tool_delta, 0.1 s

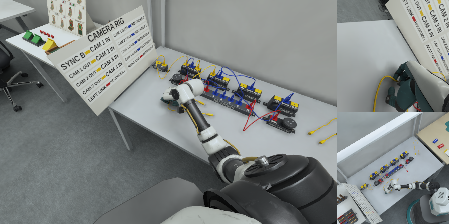R 33 622 522, 10 97 24, -93 0 37, 8, tips 18 31 106, 18 64 108, 7 43 74, -10 40 66, -22 40 58. Base. Head -29 50. Camera 1402, 2 80 60, 100 -3 0

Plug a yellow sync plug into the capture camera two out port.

R500500499500500500501i500499500m500500500r500500500l500500500 B500500500
